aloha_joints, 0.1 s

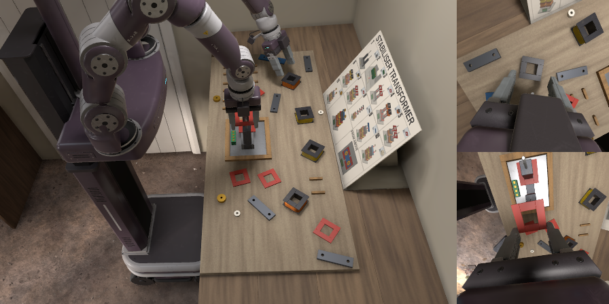R joints -16 19 21 110 3 30 101, 393 -87 191, 0 3 -100, 100 4 0, 55. L joints 20 36 44 69 54 27 -104, 541 278 88, 35 -26 -90, -58 -82 1, 68. Torso joints 817. Base. Camera 428 -837 1007, -8 62 -78, 100 1 -9
[0.349, 0.630, 0.763, 1.201, 0.950, 0.463, -1.807, 0.72, -0.279, 0.326, 0.362, 1.927, 0.058, 0.518, 1.755, 0.58, 0.817, 0.000, 0.000, 0.000]

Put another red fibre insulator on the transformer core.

[0.349, 0.631, 0.762, 1.200, 0.949, 0.463, -1.806, 0.72, -0.330, 0.391, 0.380, 1.885, 0.087, 0.474, 1.810, 0.48, 0.817, 0.000, 0.000, -0.001]
